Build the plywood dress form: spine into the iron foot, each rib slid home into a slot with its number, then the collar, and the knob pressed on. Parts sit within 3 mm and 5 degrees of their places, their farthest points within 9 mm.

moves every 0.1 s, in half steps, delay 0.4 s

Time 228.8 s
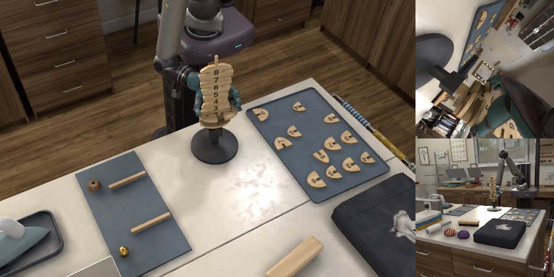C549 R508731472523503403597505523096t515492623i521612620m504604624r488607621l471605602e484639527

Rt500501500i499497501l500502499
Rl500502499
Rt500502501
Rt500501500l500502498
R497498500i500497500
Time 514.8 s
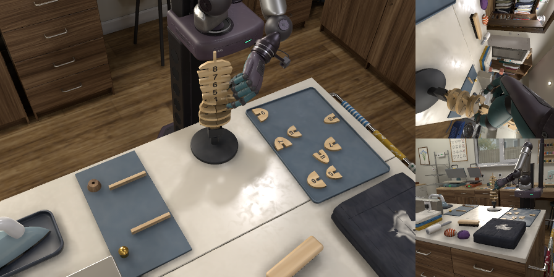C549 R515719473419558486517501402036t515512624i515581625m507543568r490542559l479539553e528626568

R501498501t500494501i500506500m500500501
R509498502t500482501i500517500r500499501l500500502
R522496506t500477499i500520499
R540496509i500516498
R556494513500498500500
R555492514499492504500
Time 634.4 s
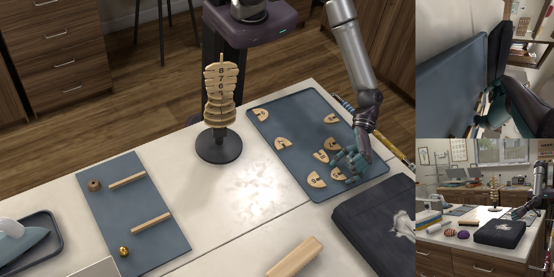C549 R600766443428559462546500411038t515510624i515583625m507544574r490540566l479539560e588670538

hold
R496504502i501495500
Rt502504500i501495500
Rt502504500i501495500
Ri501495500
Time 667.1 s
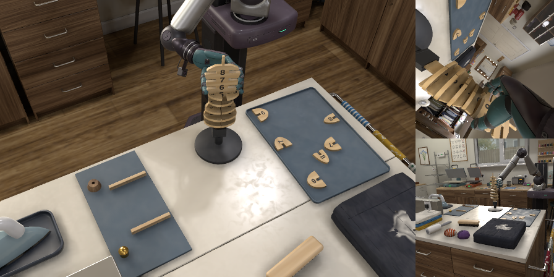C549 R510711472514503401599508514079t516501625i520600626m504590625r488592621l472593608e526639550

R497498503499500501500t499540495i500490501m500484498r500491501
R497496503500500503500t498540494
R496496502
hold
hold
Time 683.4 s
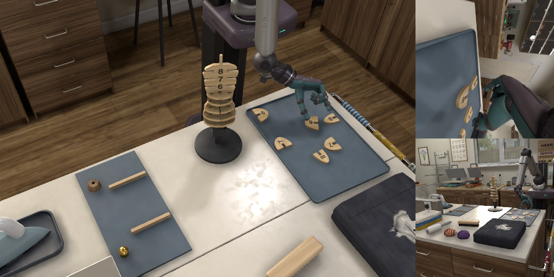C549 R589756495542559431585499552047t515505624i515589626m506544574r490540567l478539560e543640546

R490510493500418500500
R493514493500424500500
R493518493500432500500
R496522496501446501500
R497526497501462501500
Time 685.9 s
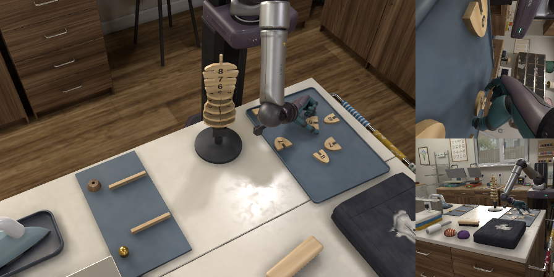C549 R588767495580559494508500600047t515505624i515589626m506544574r490540567l478539560e546665525

Rt502513500i502488500m500500497l501500497
Rt503512500i503487500m500500497r500500497
Rt503511500i502487500m500500497r500500497l501500497
Rt503510499i502487499m500500497r500500497
Rt503510499m500500497r500500497l500500498
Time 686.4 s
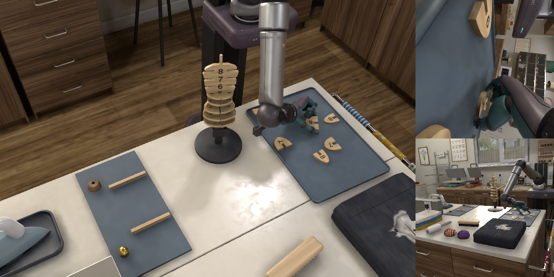C549 R588768495581559493508500600043t513508624i513588625m506544573r490540565l479539558e546666525

Rt504511499i503487499m500500497r500500497l500500498
Ri503487500m500500497l500500498
Rm500500497r500501497l500501498
hold
R500496500t503512499i503486499m500501498l500501499
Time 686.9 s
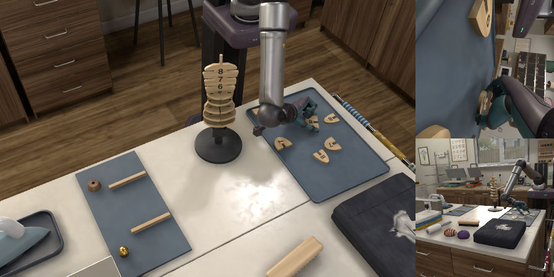C549 R588768495581559493509500600035t512514624i513583625m506544568r490540560l479539555e546666525

R499486501m500501498r499501499l500501499e493490505
R499470504
R496452510500502500500
R490436532500504497500t500512499i501487499r500502499l500501499
R483426555498508496500
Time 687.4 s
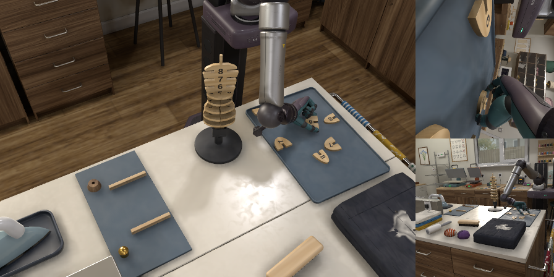C549 R588768495581559493508500600035t513514624i514583625m506545564r490541557l479540552e546666525

R475418582497512495500
R466414604495516493500
R458416618494520492500
R454422623493524493500
R455434613493524493500
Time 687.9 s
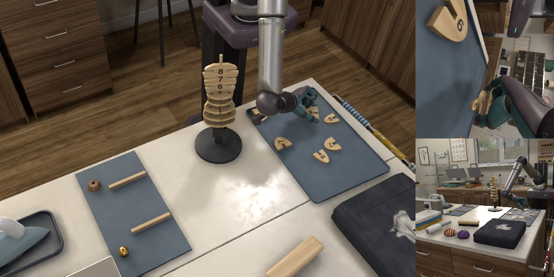C549 R587758500581558490511501599035t514513625i515582625m506545563r490543556l478542551e545658529

R459448597493522496500
R467464573494518497500
R476478551496512499500
R486488530499508499500
hold
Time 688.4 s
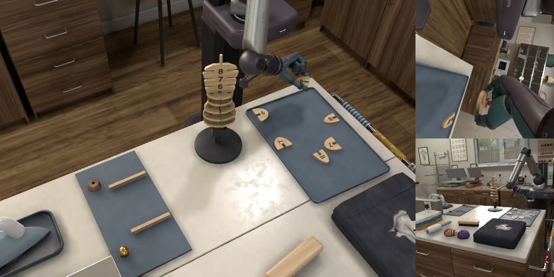C549 R579743520581554476525505597035t514513625i515582625m506545563r490543556l478542551e540638549

hold
R497498503500500500500
R499498501
Rt502513498i501488499
B500499500
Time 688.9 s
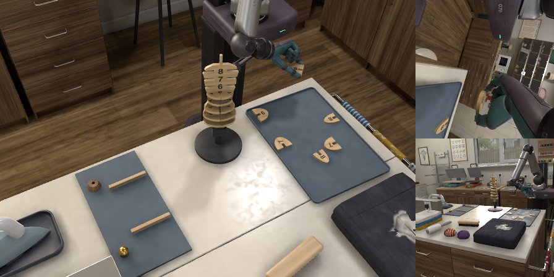C549 R576739528579552469533506594035t514513625i515582625m506545563r490543556l478542551e538632560

B500495500
B499488500
B498479501
B497470501
B496462501
B495454501
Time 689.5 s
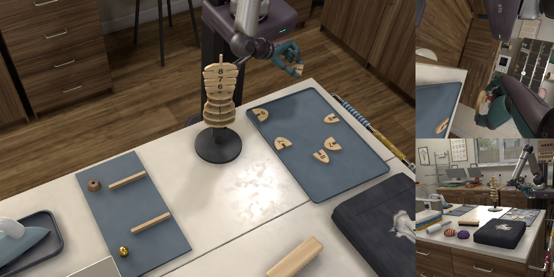C549 R575739528579552469533507594035t515514624i515582625m506545563r490543556l478542551e537632560

B495448502
B494442502
B494437502
B493433502
B493430502
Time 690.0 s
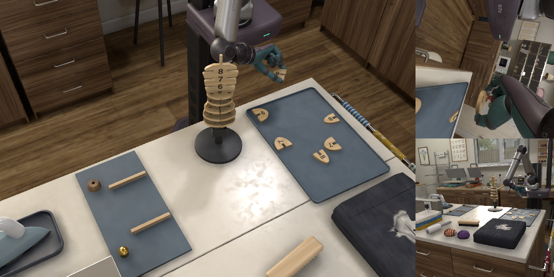C549 R560739522579552469532507594035t515514624i515582625m506545563r490543556l478542551e522632553

Rt500512499 B493428502
B493426503
B493427503
B493428502
B494431502
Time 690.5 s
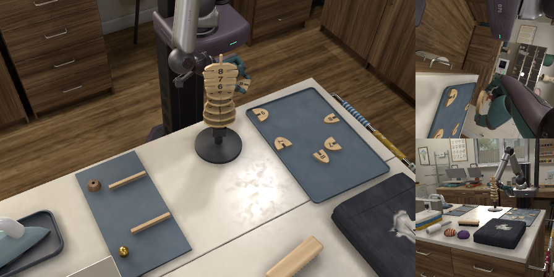C549 R527739508580552470532507595035t515514624i515582625m506545563r490543556l478542551e492632540

B494434502
B494439502
B494444502
B495450502
B496457501
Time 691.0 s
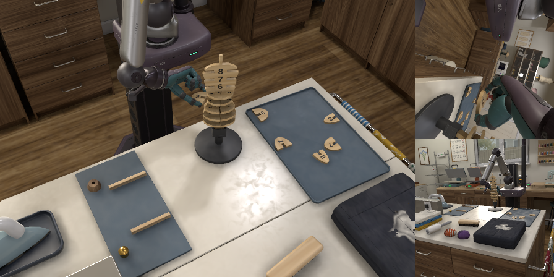C549 R493739493580552471531506595035t514513624i515582625m506545563r490543556l478542551e457632525

B497465501
B497473501
B498482501
B499491500
hold
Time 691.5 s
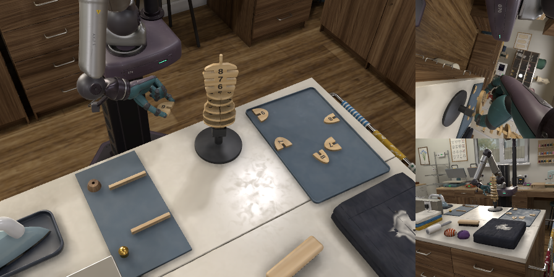C549 R469739482580552471530506595035t514513624i515582625m506545563r490543556l478542551e432632514

hold
hold
hold
R499498501
R506492500500502500500
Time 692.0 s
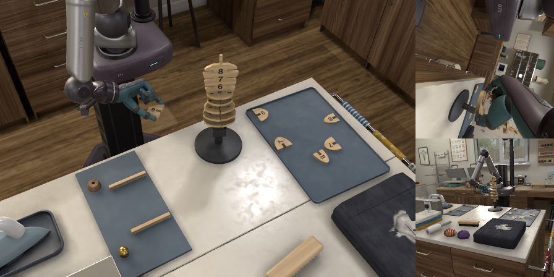C549 R463739480580552471530506595035t514513624i515582625m506545563r490543556l478542551e424632510

R517482496501504499500
R532460491
R546436482504498498500
R558404469507482498500
R564380458510464498500
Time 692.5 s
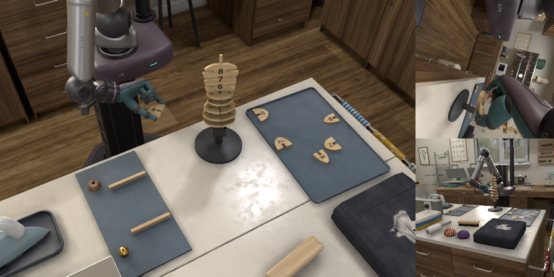C549 R464739480580552471530506595035t514513624i515582625m506545563r490543556l478542551e424631511

R567370452511446499500
R570374452510436501500
R574394462509438502500
R576418472507448501500
R569446486504464501500
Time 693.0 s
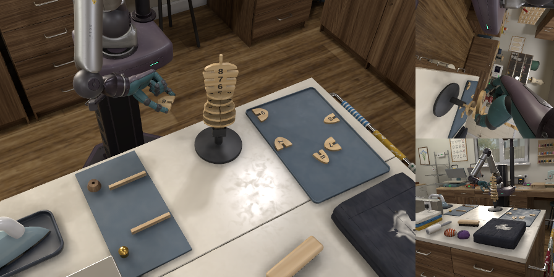C549 R473724475583552480522502598035t514513624i515582625m506545563r490543556l478542551e427629516

R554470494503480500500
R533486500
hold
hold
hold
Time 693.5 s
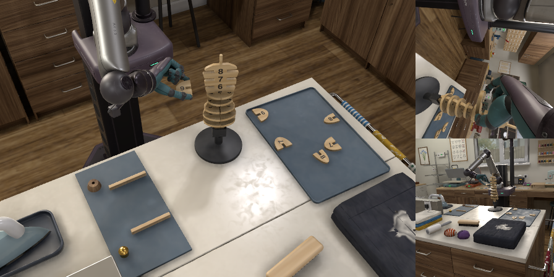C549 R487707469583554512487497599035t514513624i515582625m506545563r490543556l478542551e432632510

hold
R504498504
R513498506500502500500
R520498507499504499500
R525498509
R524498506497504500500
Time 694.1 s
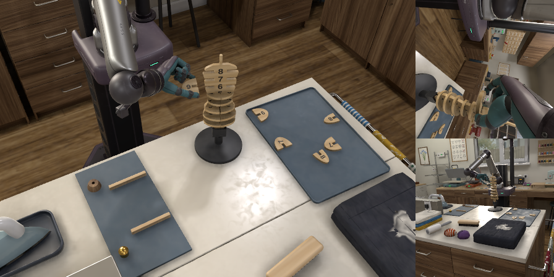C549 R490706469583554515485497599035t514513624i515582625m506545563r490543556l478542551e434633508

R523498504
R521498503499502504500
R520496505
R519496503500500506500
R516494503499500507500
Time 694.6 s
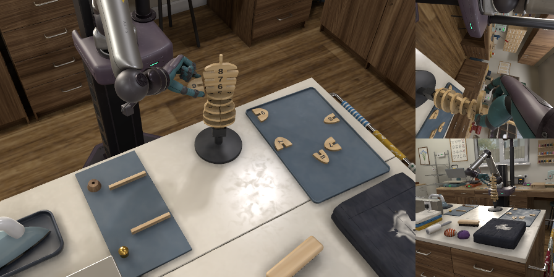C549 R494706470583554512487498599035t514513624i515582625m506545563r490543556l478542551e435633509

hold
hold
hold
hold
hold
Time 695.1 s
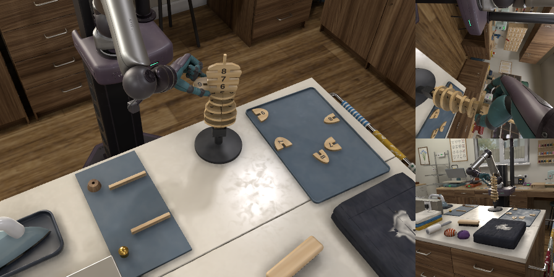C549 R498705470582557512487497599035t514513624i515582625m506545563r490543556l478542551e436633510

R499504501503500479500
R496506502505500461500
R494506500505502461500
Rt501509499i500491499
Rt500503500i500497500
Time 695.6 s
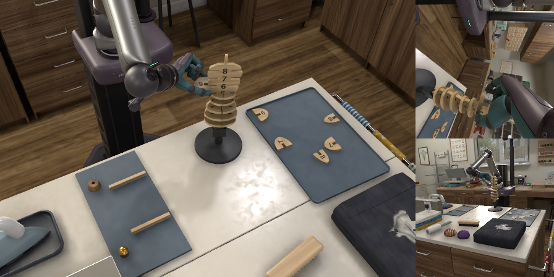C549 R498705471581558512487498599035t514513624i515582625m506545563r490543556l478542551e436632510

R499500501t500499500i500501500
Rt500497500i500503500
Rt500495500i500505500
Rt501491500i501508500m500499505r500498504l500498504
Rt501493500i500504500m500500506r500499503l500499503
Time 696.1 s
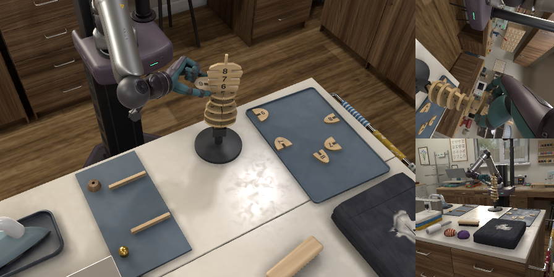C549 R498705470590542512488497599036t514513624i515583625m506545563r490543556l478542551e434634507

Rt501496500i500501500m500500506r500498506l501498505
Rm500500506r500499504l501499503
Rm500499505r500500504
R496498502t500494500i500506500r500500502l500500502
R487498502t500484499i500515499r500500502
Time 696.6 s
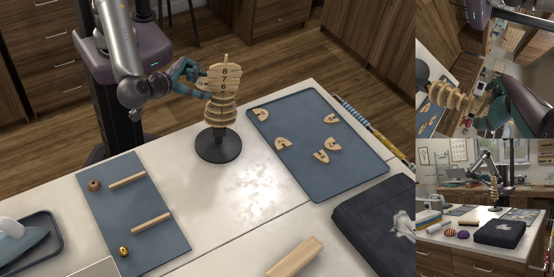C549 R498705470590542512488497599048t515504624i515591625m506544568r490542559l478540554e434634507

R475498501i500514498m500500501r500500502l500500502
R453496498r500500502
R439494493503500500500l501500501
R438492479508510500500r500499501l501500501
R446490462516522501500
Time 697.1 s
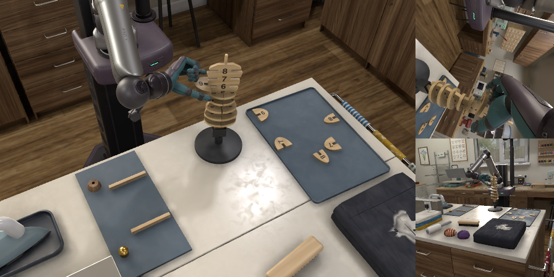C549 R498705470590542512488498599065t515492624i515602625m506543574r490541564l478539558e434634507

R457486443524538503500
R462482431533550502500
R466478427538560502500
R469476427544566499500
R472476432545570498500
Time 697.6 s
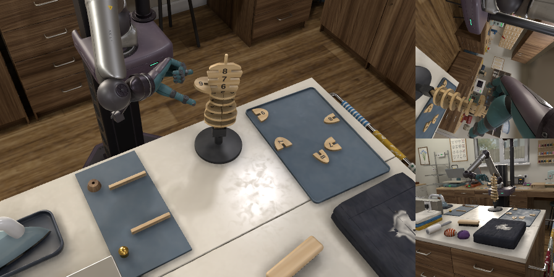C549 R489704468591541510492494599070t515487623i515602625m506543574r490540566l479539559e431634507

R475474438546572493500
R476472446546572490500
R476470452545572486500
R478470459543570485500
R480468466541570481500
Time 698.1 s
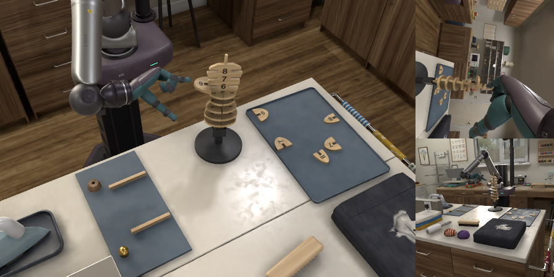C549 R482700452589543483533467589070t515487623i515602625m506543574r490540566l479539559e427634506

R480468474541570478500
R480468480541570475500
R481468488539570471500
R483468492537570468500
R485468502534570466500
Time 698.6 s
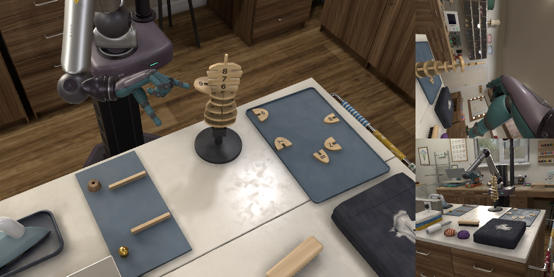C549 R478695442578544457562441552071t515487623i515603625m506543574r490540566l479539559e425630513

R485468508531568463500
R485470516529568459500
R486470522527568457500
R487472529524568455500
R488472537520568454500
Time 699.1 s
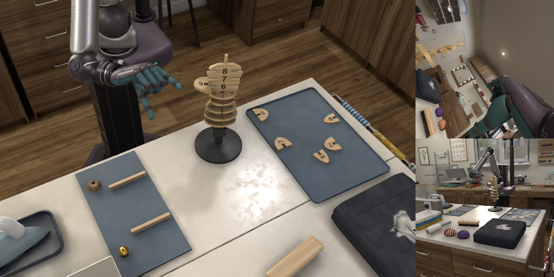C549 R474689439562544435561421505071t515487623i515603625m506543574r490540566l479539559e425625527

R490474544517566451500
R493476550516564450500
R495480557511562448500
R498484562510560447500
R500488569507560444500
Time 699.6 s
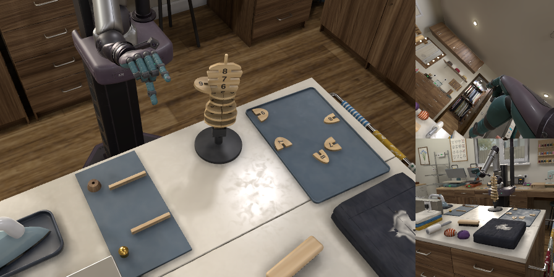C549 R472683442542540419530409471071t515487623i515603625m506543574r490540566l479539559e426622546

R503494578504560442500
R509500586499558438500
R514506593495558437500
R522514598492554434500
R530522602488548433500
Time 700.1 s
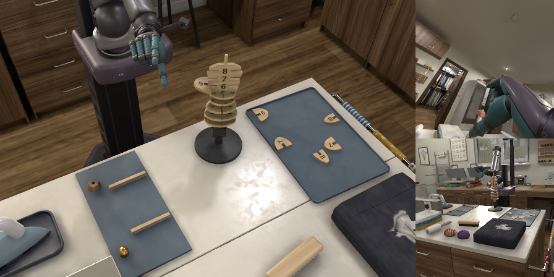C549 R471678453521535409484409462071t515487623i515603625m506543574r490540566l479539559e423622556

R533526592487538440500e596518420
R532528575487528448500e596518459
R531526558488522457500e589516499
R530526548487516461500e583516524
R537534549485514457500e588520531
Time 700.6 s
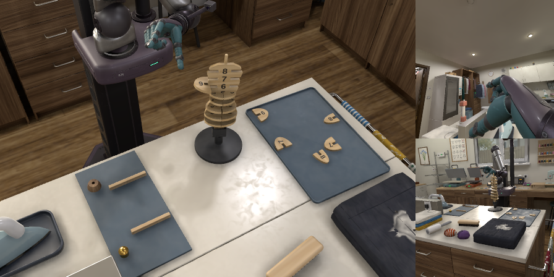C549 R474679469504527404440423476071t515487623i515603624m506543574r490540566l479539559e431622542

R552554552481510446500e605530527
R572576548478506435500e623542530
R590600535479498427500e633554544
R593608513481492429500e626560548
R585602493484486437500e605558535
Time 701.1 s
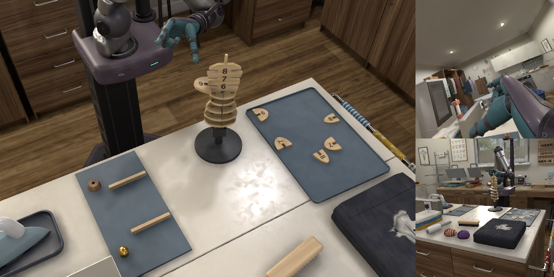C549 R481685482496518402416447493071t515488623i515604624m506543574r490540566l479539559e448625540

R568584478487486451500e579550517
R547558472494488468500
R528536474498492482500
hold
hold
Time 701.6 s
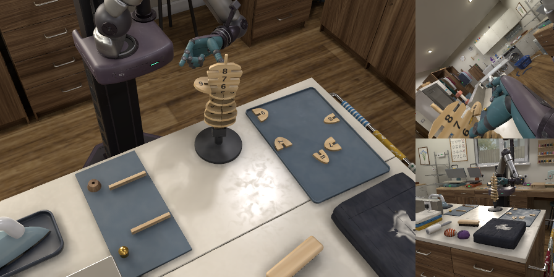C549 R496702486503507400401484496071t515487623i515604624m506543574r490540566l479539559e472635546

R500502497501498499500
hold
hold
hold
hold
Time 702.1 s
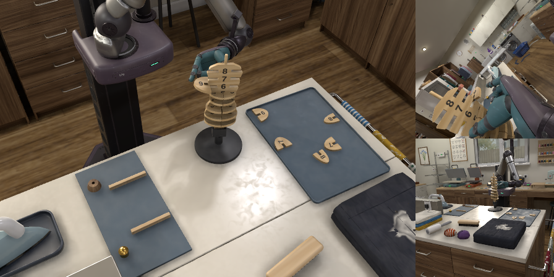C549 R503709482509502400400498491071t515488623i515604624m506543574r490540566l479539559e478640546

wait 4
Rt500496498i501507497m500502507r500500502
Rt498488494i503516492m498515527r499504520l500499510
Rt500482489i505521487m497553539r497531544l498510533
Rt500482487i505520486m498576526r497575539l493548543
Rt500488489i503512489m500568503r498578517l490582515
Rt500494494m501537492r501551496l492571489
Rl497536478
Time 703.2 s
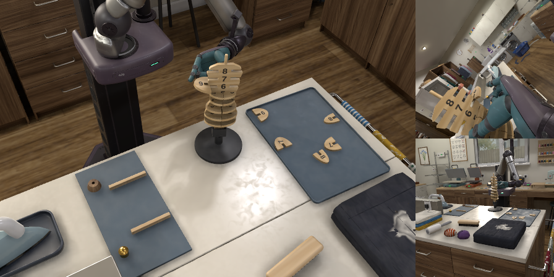C549 R503709482509503400400498491080t515483621i516609623m506547586r490540573l479538562e478640546

Ri500501499r500511494l500510489
R497498497t501505505i500494505m500492507r500500502l503496504
R500498492499500501500t500511508m500490508l502495505
R500496482499498504500t500508507i500494505m500495504
R505496470499498507500t500503502i500494504m500497502r500496503
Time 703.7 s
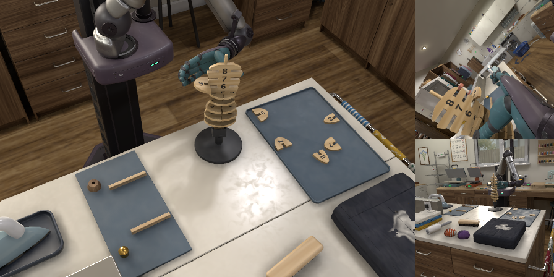C549 R503709482509503400400498491096t515464607i521629608m504629609r488623609l469620589e478640546

R508494461498498509500
R509494454498498511500t500500499m500498502
R510494453498498511500t500502501m500499501
R509494460499498510500t500499500
R504496469t501505503i500495503m500497502r500495504l500498502
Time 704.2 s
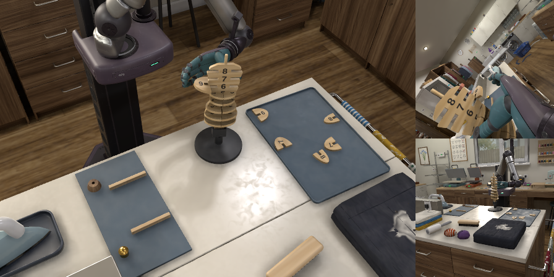C549 R504709480510503401401496490096t515473614i521622614m504622615r488623612l472615594e479640545

R495498482500500500500t500502502i500496503m500495503
R490498493500500497500t500505503
Rt500505503m500499500
R493498502t500514505i500494502m500496501r500496502l500496503
R496498502t501525507i500488504m500493502
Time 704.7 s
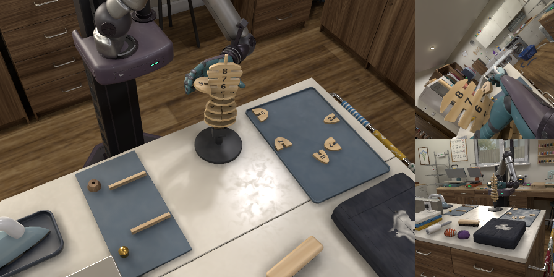C549 R506708471510502401401489489096t515474615i521618616m504619617r488620614l472614595e481642543

Rt501524506i500488504
Rt501520505i500487505
Rt501522504i499483505m500498500
Rt501519504
Ri499483506m500496501r500496502l500497502
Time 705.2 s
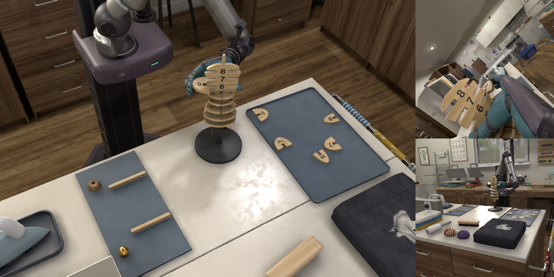C549 R505708470511502401401490489096t515482619i521615618m504612620r488613618l472610599e480642542

R499498501t501515503i500485506m500498502
R500498503t501511502i500484506m500500501
Rt501514503i500481507m500500501
Rt501513502i500482506
Rt501511502i499485505m500501500
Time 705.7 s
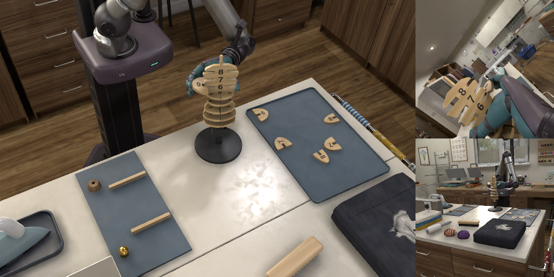C549 R505708470510502401401490490096t515487621i521615618m504607622r488611619l472608600e480642542

R499498501500500500500t501509502i499486505
Rt501505501i499487505m500502499
Rt501504500
Rt501503500m500501500
Rt501504501i500484506
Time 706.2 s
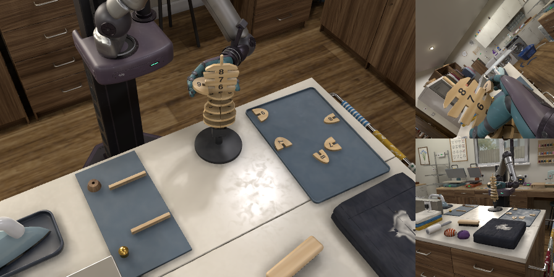C549 R506708471510502401401490490096t515487621i521616618m504606623r488608620l472606601e480642542

Rt501510502i500482506m500499500
hold
Rt501512503i499483506m500497501r500498501l500498501
Rt501509502i499484506m500498501
R496498499500498500500t501508502m500499501
R494496497499496501500t501497499i500498501m500503501r499502499l500502499
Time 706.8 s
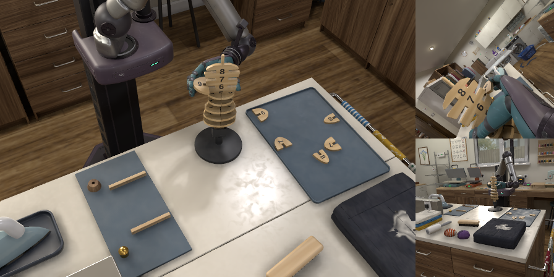C549 R506708471510502400401490490096t514485621i521615619m504608623r488608620l472606601e480642542

Rt501503501i500495502m500504500r499500500l500501500
Rt501515504i500490504m500499500
Rt501528505i500485505m500495500r500499501
Rt501531505i500483506m500494501l500499501
Rt502529504i500482506m500496501r500499500l500499501
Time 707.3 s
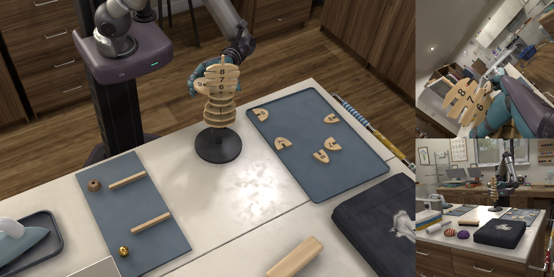C549 R506708471510502401401490490096t514484621i521615619m504608624r487608621l472606601e480642542

R496498499501500501500t502498500i500492504m500505500r500502499l500502499
Ri500490506
R500498500t502498500i500488506
R501500501i500487506
R504500501t503504502i500487505
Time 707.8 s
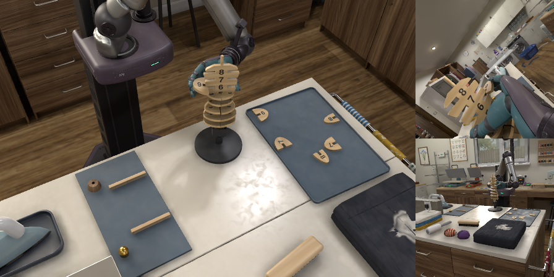C549 R506708471512502401401489488096t514488622i521616619m504603625r487606622l472604602e480642543

Rt503507503i500488504
Rt503509504m500498501r500498501l500498501
Rt502513505i499493503m500499500r500494501l500495503
Rt502516506m500498500
Rt502514505i499491503
